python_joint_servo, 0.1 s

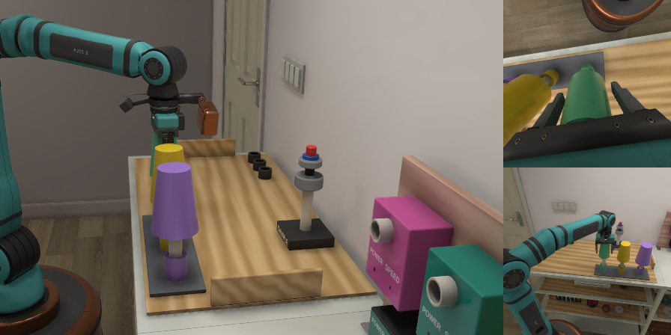R joints 2 -8 103 0 84 -39, 578 -22 1002, 0 0 -100, -59 81 0, 86. Base. Camera 1163 -1150 1436, -29 90 -33, 95 32 4
arm.servo_j([0.041, -0.134, 1.802, -0.002, 1.472, -0.675])
arm.gripper.move(0.086)
base.move(0.000, 0.000, 0.000)

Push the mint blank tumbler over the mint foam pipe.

arm.servo_j([0.041, -0.133, 1.737, -0.002, 1.536, -0.676])
